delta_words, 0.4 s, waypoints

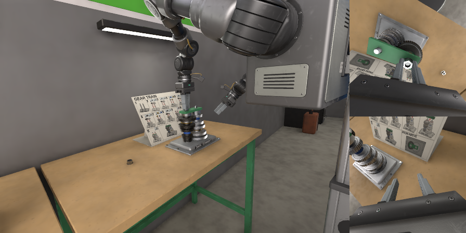R 259 225 1087, -71 71 1, 0 0 100, 51. L 49 145 871, 0 100 0, -57 0 -82, 21. Base. Camera 358, -1 22 98, 100 6 0

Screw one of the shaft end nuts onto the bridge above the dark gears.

R right 0 L left 1 down 1 ccw 1 open 13 B500500500
